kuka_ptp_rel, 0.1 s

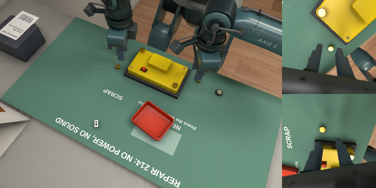R joints 112 35 -115 116 -78 72 -33, 390 -117 80, 1 0 -100, -95 -32 -1, 28. L joints 81 38 -79 123 87 -99 23, 353 112 81, 0 0 -100, -87 -49 0, 28. Torso joints 328. Base. Camera 756 134 617, -43 -22 -88, -46 89 0

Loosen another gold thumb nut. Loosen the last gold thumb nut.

R: PTP_REL {A1 0.62, A2 -0.85, A3 -0.67, A4 0.36, A5 0.32, A6 -0.53, A7 12.30}
L: PTP_REL {A1 0.83, A2 -0.41, A3 -0.98, A4 -0.83, A5 0.17, A6 0.74, A7 -11.85}
